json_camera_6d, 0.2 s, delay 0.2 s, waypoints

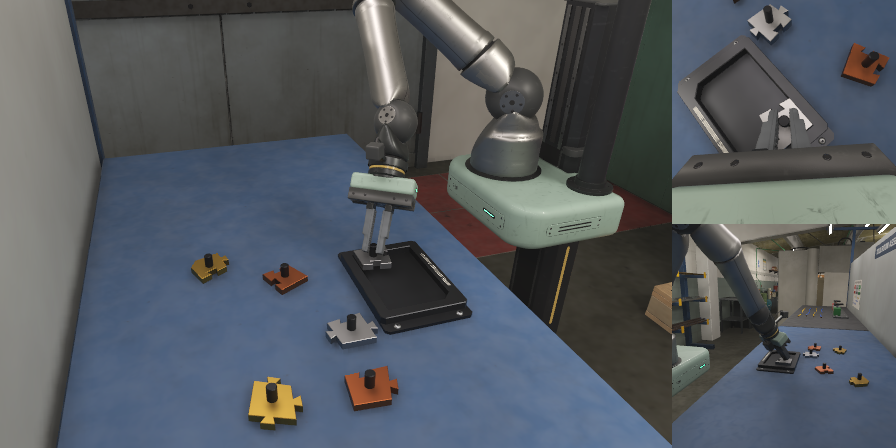R 64 38 921, -18 98 -12, -95 -14 27, 13. Base. Camera 517, 0 -88 -47
{"arm": {"position": [0.064, 0.038, 0.921], "rotation": [-0.249, -0.165, -0.954, -0.951, -0.144, 0.273], "gripper": 0.013}, "base": [0.000, 0.000, 0.000]}

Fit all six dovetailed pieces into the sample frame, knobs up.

{"arm": {"position": [0.064, 0.047, 0.926], "rotation": [-0.243, -0.165, -0.956, -0.954, -0.140, 0.266], "gripper": 0.000}, "base": [0.000, -0.001, 0.000]}
